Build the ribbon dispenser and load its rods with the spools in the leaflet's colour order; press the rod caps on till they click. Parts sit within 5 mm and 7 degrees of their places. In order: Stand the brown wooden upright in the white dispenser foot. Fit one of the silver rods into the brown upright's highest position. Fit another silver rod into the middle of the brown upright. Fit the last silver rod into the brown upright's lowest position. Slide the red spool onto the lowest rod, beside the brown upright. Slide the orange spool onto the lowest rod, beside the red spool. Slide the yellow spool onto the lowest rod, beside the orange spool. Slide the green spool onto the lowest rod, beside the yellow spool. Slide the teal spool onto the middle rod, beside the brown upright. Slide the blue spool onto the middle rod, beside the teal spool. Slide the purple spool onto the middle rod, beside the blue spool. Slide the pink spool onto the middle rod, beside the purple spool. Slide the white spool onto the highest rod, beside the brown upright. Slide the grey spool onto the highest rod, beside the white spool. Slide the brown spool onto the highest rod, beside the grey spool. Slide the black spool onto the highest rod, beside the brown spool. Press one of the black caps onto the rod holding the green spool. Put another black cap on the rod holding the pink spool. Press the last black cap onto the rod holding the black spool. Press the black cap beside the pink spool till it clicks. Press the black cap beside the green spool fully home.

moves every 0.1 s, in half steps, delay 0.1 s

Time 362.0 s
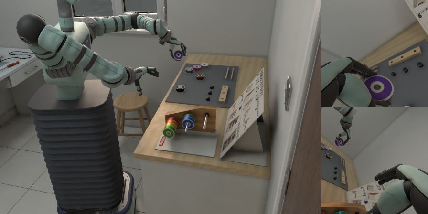C530 R483632526535587535561450561080t513490603i518589604m503590605e397562488 L518650647506599511404509472050t513486604i517422607m503425605e460615703

B511478469
B515468454
B518459443
B521453435
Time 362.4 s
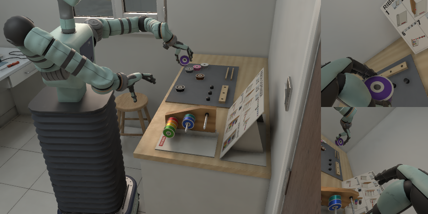C530 R478632506539587531568450554080t513490603i518589604m503590605e391562478 L527650622507599510402508483050t513486604i517422607m503425605e473615687

B522451432
B520453434
Lt501489499i500501500 B518458441
B516465451
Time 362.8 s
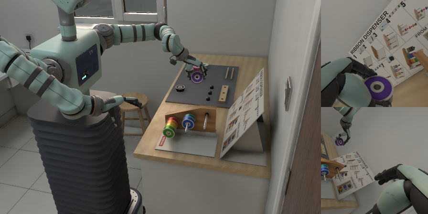C530 R468633469544587524577450540080t513490603i518589604m503590605e374562459 L536650575508599509400508501050t513486604i517422607m503425605e496615646

B512475465
B506486481
hold
hold
